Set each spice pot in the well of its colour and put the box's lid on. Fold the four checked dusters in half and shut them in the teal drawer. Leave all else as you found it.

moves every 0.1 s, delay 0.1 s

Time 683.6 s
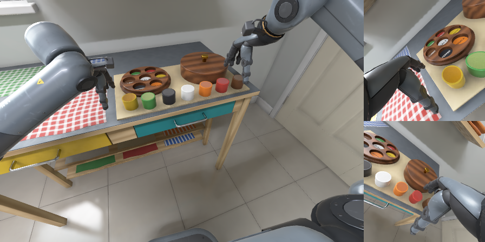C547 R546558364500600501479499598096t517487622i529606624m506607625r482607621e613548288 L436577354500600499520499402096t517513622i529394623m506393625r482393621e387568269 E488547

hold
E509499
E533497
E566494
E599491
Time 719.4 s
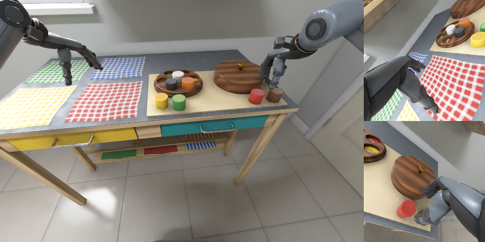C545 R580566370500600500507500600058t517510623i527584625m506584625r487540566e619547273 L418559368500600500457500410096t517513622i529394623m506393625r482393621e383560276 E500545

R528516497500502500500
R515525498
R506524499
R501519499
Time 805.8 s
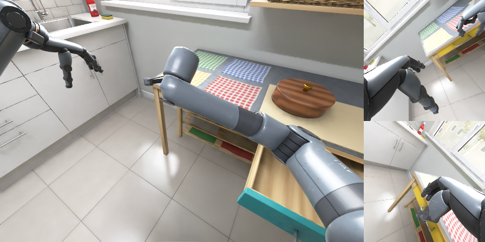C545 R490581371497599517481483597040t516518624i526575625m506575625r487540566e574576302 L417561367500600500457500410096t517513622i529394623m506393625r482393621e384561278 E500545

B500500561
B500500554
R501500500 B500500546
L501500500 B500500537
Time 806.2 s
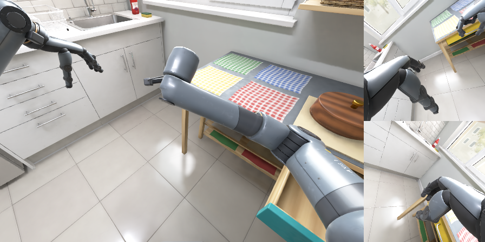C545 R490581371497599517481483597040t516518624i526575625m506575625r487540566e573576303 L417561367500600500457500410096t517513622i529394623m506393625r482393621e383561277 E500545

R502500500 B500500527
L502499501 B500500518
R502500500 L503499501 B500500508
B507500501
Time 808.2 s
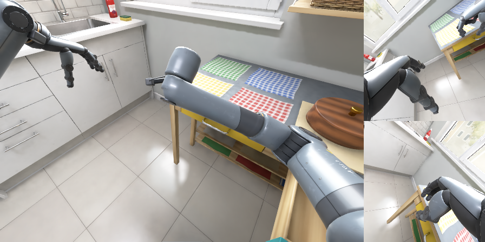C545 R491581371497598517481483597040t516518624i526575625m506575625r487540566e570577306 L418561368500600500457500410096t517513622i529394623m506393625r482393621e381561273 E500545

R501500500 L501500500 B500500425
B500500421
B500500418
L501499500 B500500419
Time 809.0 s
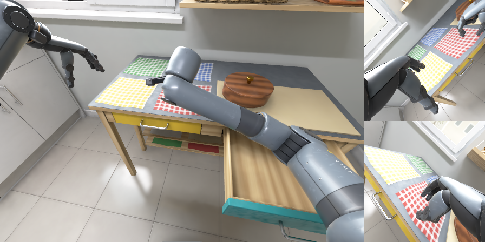C545 R491581371497599517481483597040t516518624i526575625m506575625r487540566e570577306 L418561368500600500457500410096t517513622i529394623m506393625r482393621e381561273 E500545

B500500432
L500500499 B500500439
B500500448
L499500499 B500500455
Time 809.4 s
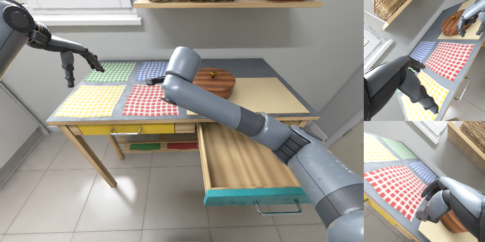C545 R491581371497599517481483597040t516518624i526575625m506575625r487540566e571577305 L418561368500600500457500410096t517513622i529394623m506393625r482393621e381561273 E500545

R499500500 B500500464
R498500500 L499500499 B500500473
B500500482
R498499499 L498499499
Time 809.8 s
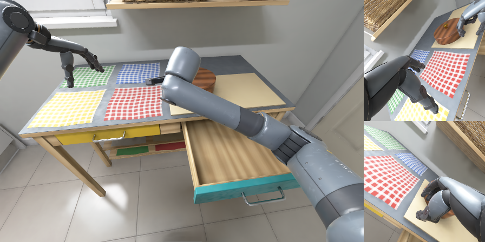C545 R491581371497599517481483597040t516518624i526575625m506575625r487540566e572577304 L418561368500600500457500410096t517513622i529394623m506393625r482393621e382561275 E500545

hold
hold
hold
L500500500
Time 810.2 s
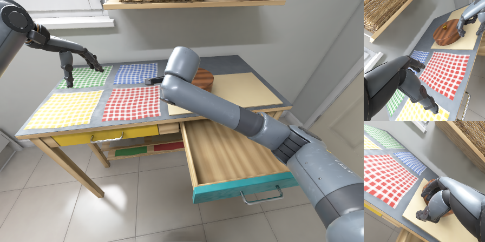C545 R491581371497598517481483597040t516518624i526575625m506575625r487540566e572577304 L418561368500600500457500410096t517513622i529394623m506393625r482393621e383561276 E500545

hold
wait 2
Lr500505501
Lr502527499
Lr505559479
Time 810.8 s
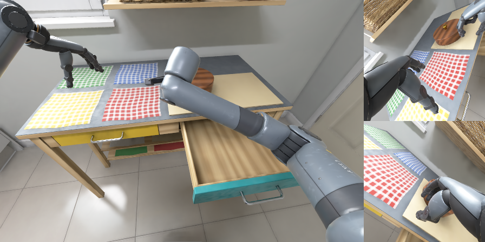C545 R491581371497599517481483597040t516518624i526575625m506575625r487540566e572577304 L417561368500600500457500410096t517513622i529394623m506393625r482394621e382561275 E500545

Lr504559453
Lr502536449
hold
Lr500500489
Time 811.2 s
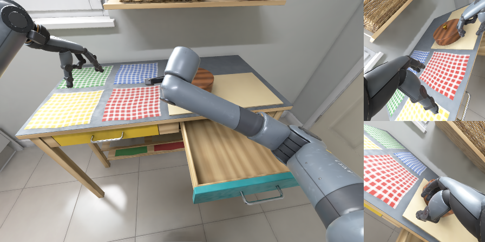C545 R491581371497599517481483597040t516518624i526575625m506575625r487540566e572577304 L417561368500600500457500410096t517513622i529394623m506393625r487460580e382561275 E500545

Lr500499496
R499500501 L500502501500499500500t500496501i500504501m500504500
R496502505499500500500 L500507504500497500500t500490502i499509501m500510500r500500499
R492505510498500500500 L500513508500495500500t500489501i499511501m500512500
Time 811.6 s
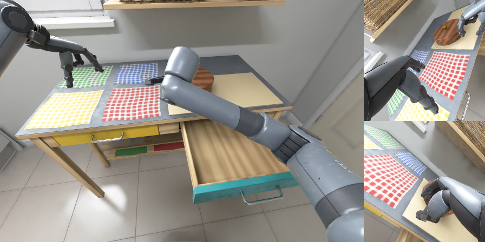C545 R490581371497599517481483597040t516518624i526575625m506575625r487540566e572576304 L417561368500600500458500409096t517512622i529395624m506394625r487459567e382562275 E500545

R488507514497500499500 L500517512500492500500t500488501i499512500m500512500
R486507516497499499500 L500520513500491500500t500488500i499512500m500512500
R486507517498499499500 L500522514500490500500t500488500i499511500m500512500
R486507517498499500500 L500523515501490500500t500489500i499512500m500512500
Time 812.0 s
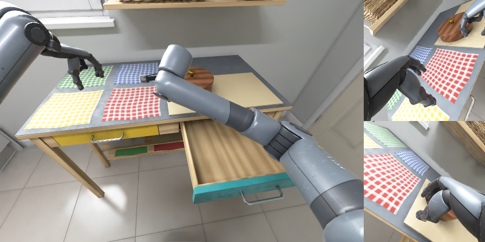C545 R486584377498599513481487597040t516518624i526575625m506575625r487540566e566574306 L418568372500600499468499405071t517497624i527411625m506409625r487460567e383564276 E500545

R486508518497500500500 L500523515500490500500t500489500i499511500m500512500
R485508519497500499500 L500523514500490500500t500498500i500501500m500501500
R485508518497500499500 L500523514501490500500t500488499i500505500m500505499r500500498
R486507517497499500500 L500523514501490501500t500499500i500502500m500503500r500500499
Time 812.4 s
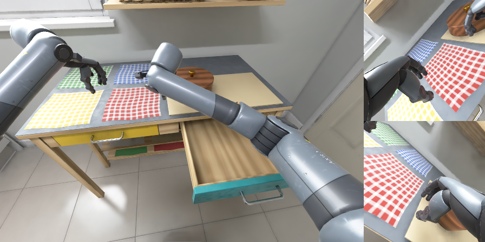C545 R479587384499600508480492598040t516518624i526575625m506575625r487540566e557571308 L418578379500600499483499402046t517485624i526423625m506422625r487460567e386568278 E500545

R486507517497499500500 L500523514500490501500t500497500r500500501
R486508518498500500500 L500522514500490500500t500491499i500506499m500505499r500500499
R487507516498500500500 L500521513500491500500t500499500i500501500m500501500r500500501
R489506513498500499500 L500517511501492500500t500501500m500499500
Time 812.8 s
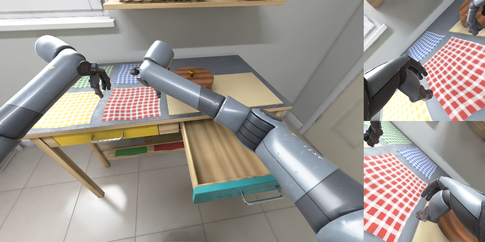C545 R473591392499600503479497598040t516518624i526575625m506575625r487540566e546566309 L417589385500600499498499400038t517480624i526426625m506426624r487460567e389572281 E500545

R491504510 L501512509501494500500r500500501
R494502507500500500500 L500508506500496500500
hold
R500500501 L500501500
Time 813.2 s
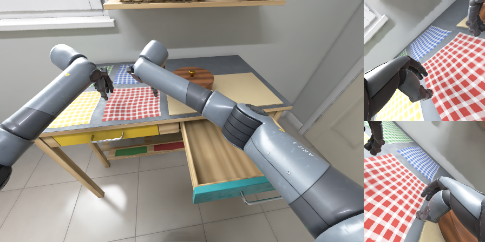C545 R469593397500600500479500598040t516518624i526575625m506575625r487540566e537562309 L418595389500600500507500400039t517481624i526426625m506425624r487460567e392574283 E500545

hold
hold
hold
R500503500 L500503500
R500506500 L500505501
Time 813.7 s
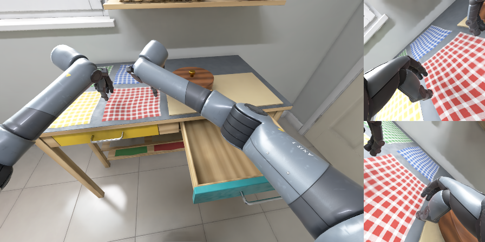C545 R469593397500600500479500598040t516518624i526575625m506575625r487540566e537562309 L417595389500600500508500400039t517481624i526426625m506425624r487460567e392574283 E500545

R499509500 L500509501
R499511501 L500510502
R500512501 L501511502
R500511501 L501511502
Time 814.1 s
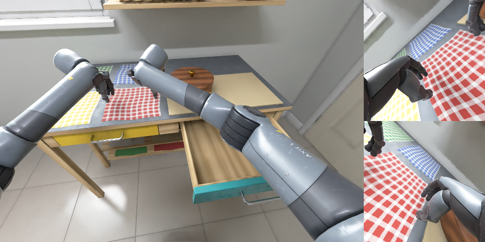C545 R469597397500600500479500598040t516518624i526575625m506575625r487540566e536563308 L417598390500600499508499400039t517481624i526426625m506425624r487460567e392575283 E500545

R500508500 L500509501
R500505500 L500506501
R500502500
hold
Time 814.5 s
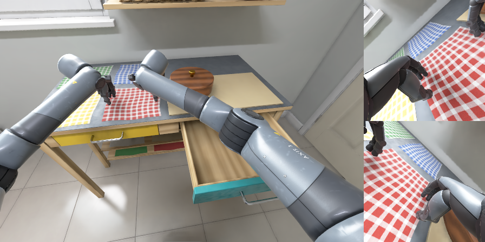C545 R469600398500600500479500598040t516518624i526575625m506575625r487540566e536565308 L418602391500600500508500400039t517481624i526426625m506425624r487460567e393577283 E500545

R500500500
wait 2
R500501500 L500501499
R500502500 L500502499
R500503499 L500503500
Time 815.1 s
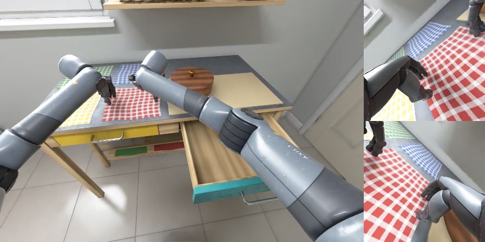C545 R469601398500600500479500598040t516518624i526575625m506575625r487540566e536565308 L418603390500600500508500400039t517481624i526426625m506425624r487460567e393577283 E500545

R500503499 L500503500
R500503500 L500503500
R500502500 L500502500
R500502500 L500503500
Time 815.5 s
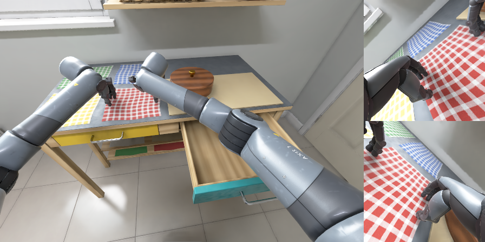C545 R469602398500600500479500598040t516518624i526575625m506575625r487540566e536566308 L418604390500600500508500400039t517481624i526426625m506425624r487460567e393577282 E500545

R500503500 L500503500
hold
hold
hold
